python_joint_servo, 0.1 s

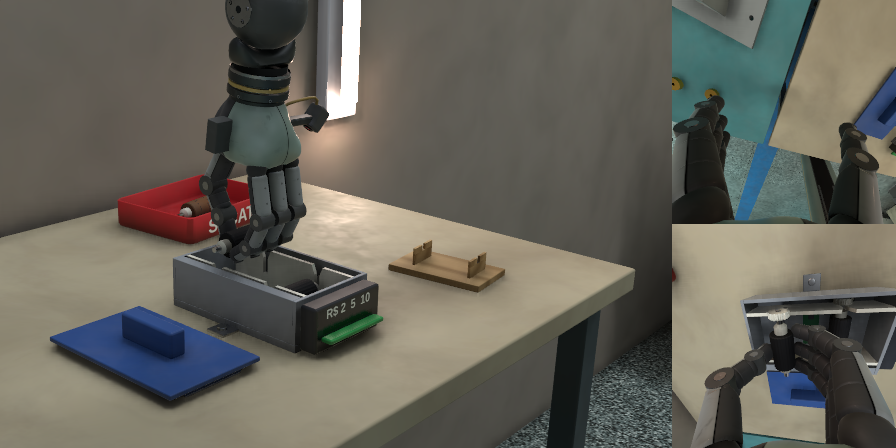R joints 97 20 -111 94 -71 -2 -2, 561 -91 77, 13 -4 -99, -96 24 -14, 20, tips 0 -20 144, 23 17 147, 0 17 147, -23 17 146. L joints 114 41 -124 86 -73 19 -137, 591 320 160, 0 0 -100, 0 -100 0, 126, tips 0 76 145, 23 -74 147, 0 -74 147, -23 -74 147. Torso joints 787. Base. Camera 66 740 401, 40 -86 -31, -90 -43 3
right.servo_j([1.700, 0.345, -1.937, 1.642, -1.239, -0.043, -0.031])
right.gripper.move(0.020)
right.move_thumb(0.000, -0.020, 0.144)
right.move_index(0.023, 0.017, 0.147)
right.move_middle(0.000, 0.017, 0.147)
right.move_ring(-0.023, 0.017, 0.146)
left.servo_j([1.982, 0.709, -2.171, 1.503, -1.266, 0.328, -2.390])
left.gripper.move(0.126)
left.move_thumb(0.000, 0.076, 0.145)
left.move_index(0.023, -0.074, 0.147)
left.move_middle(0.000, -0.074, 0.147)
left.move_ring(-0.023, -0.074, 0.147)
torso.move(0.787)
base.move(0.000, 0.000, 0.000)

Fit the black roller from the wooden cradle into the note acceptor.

right.servo_j([1.696, 0.350, -1.937, 1.644, -1.235, -0.046, -0.030])
right.gripper.move(0.005)
right.move_thumb(0.000, 0.003, 0.134)
right.move_index(0.023, 0.004, 0.142)
right.move_middle(0.000, 0.005, 0.142)
right.move_ring(-0.023, 0.004, 0.142)
